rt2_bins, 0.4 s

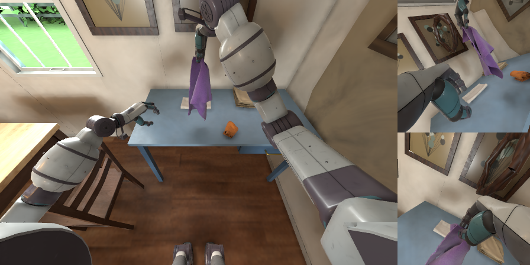R 749 -4 1302, 17 13 -98, 99 0 17, 2, tips 26 50 152, 29 74 155, 6 71 154. L 645 254 1032, 46 -36 -81, -70 42 -58, 46, tips 21 -25 153, 30 -91 155, 6 -91 155. Base. Head 0 50. Camera 104 0 1544, 64 0 -77, 0 -100 0

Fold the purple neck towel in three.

0 129 128 136 128 128 128 255 128 128 128 128 128 128 128 128 128 131 110 128 157 81 134 157 128 128 128 128 128 128 128 128 128 128 128 128 128 128
